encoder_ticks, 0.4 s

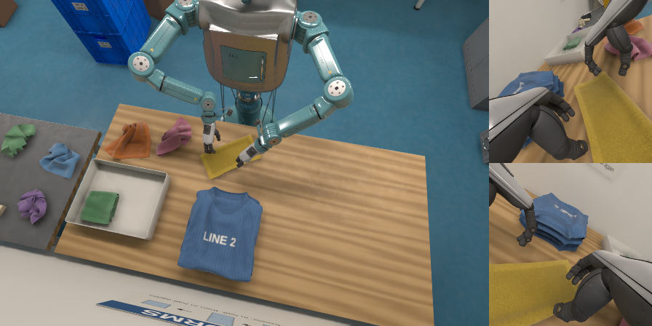R joints 90 26 -114 113 36 -69 118, 463 -62 873, -3 19 -98, 98 -16 -6, 48, tips 15 16 124, 21 78 125, 4 78 125. L joints 96 34 -119 95 77 -28 35, 496 89 872, -19 -10 -98, -78 62 9, 48, tips 15 -15 124, 21 -78 125, 4 -79 125. Torso joints 325. Base. Camera 950 189 1982, -36 -9 -93, -21 98 -1
3074,2349,746,3331,2454,1260,3395,48,15,16,124,21,78,125,4,78,125,3137,2432,693,3133,2926,1735,2449,48,15,-15,124,21,-78,125,4,-79,125,325,0,0,2048

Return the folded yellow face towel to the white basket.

3013,2240,786,3299,2467,1056,3572,51,15,14,124,21,79,125,4,80,125,3075,2389,759,3030,3168,1729,2050,50,15,-15,124,21,-78,125,4,-79,125,326,0,0,2048
